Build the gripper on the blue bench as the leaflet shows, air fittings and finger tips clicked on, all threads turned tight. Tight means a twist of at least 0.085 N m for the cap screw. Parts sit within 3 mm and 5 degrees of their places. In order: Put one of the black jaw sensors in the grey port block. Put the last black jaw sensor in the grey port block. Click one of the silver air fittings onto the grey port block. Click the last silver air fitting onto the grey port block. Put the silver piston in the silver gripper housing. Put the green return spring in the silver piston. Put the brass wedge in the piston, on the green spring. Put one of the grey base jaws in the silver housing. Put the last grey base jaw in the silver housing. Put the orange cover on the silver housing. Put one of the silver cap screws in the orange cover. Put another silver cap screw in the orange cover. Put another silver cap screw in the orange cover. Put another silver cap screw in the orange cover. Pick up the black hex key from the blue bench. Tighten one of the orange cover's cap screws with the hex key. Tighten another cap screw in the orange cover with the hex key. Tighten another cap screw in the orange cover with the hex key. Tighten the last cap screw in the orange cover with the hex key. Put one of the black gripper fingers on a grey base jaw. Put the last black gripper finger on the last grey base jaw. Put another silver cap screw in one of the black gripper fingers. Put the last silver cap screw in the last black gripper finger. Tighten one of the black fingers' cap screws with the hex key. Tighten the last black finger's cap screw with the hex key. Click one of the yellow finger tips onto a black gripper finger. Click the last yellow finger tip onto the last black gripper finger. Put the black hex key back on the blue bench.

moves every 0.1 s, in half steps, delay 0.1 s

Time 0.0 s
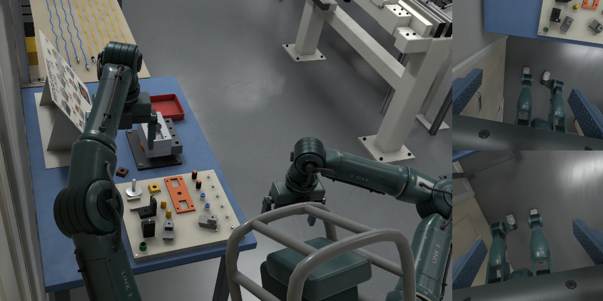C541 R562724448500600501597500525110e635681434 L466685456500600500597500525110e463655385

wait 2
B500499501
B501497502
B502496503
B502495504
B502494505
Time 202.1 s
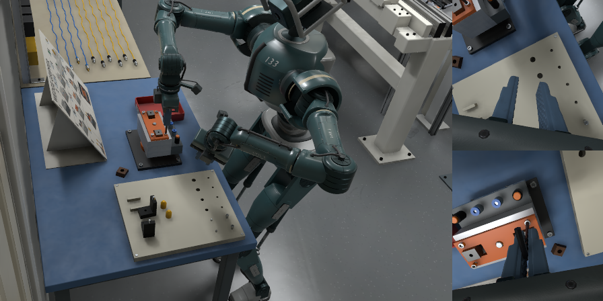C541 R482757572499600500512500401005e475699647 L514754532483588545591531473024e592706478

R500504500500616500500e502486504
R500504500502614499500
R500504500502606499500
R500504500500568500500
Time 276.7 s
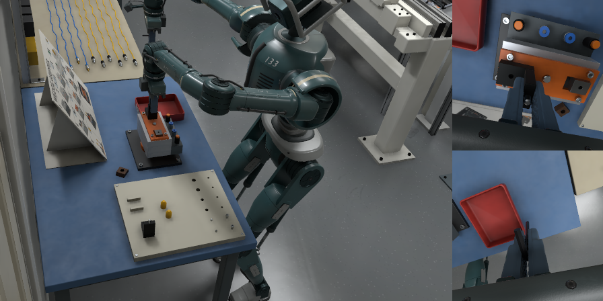C541 R460740660499600500478500598005e499707721 L471759592500600501534500406011e517698532

L501504497499500498505
hold
hold
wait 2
L500482500
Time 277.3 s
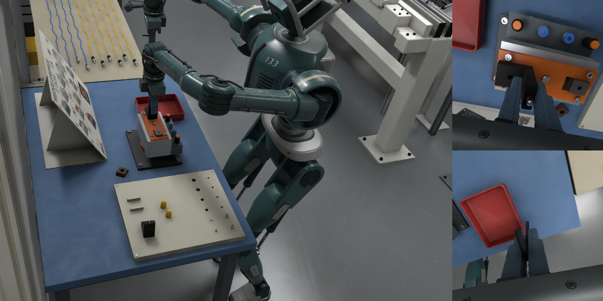C541 R460740660499600500478500598005e499707721 L471760592501600500534500406016e516698533

L500462500
L500448500e507468501
L500444496500496500500
L501450475500478500500
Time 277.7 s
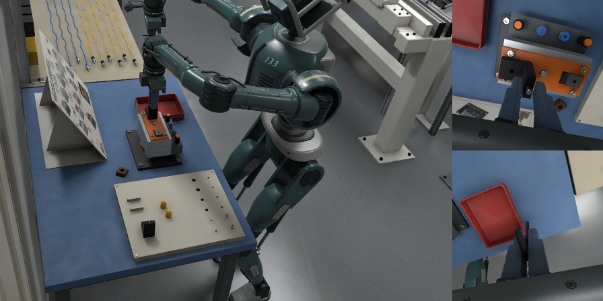C541 R460740660499600500478500598005e499707721 L471753592501600500534500406016e517694533

L503462445500454500507
L509484408500426500500e532482432
L512504379500402500500e545486414
L513516367500392500500e553494410
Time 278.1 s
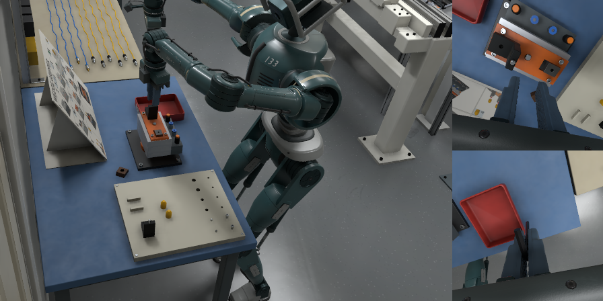C541 R460740660499600500478500598005e499707721 L472744580500600500564500423023e522689524

L512522366499390498500e554502418
L510524367499388498500e556504426
L511526368500390500500e556506435
L512526366497390499500e557508441
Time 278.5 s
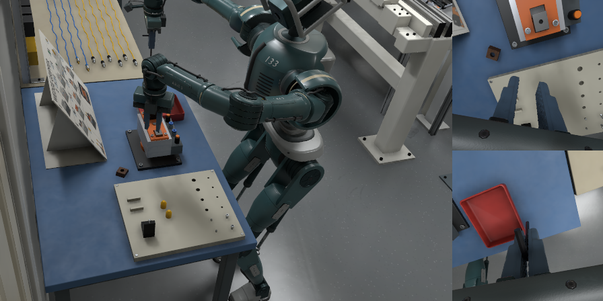C541 R460740660499600500478500598005e499707721 L474749551500600501600500496023e534689505

L512528370499392498500e551512451
L512530370500392500500e550514456
L511532368500390500500e546516463
L511532368499390498500e539516471
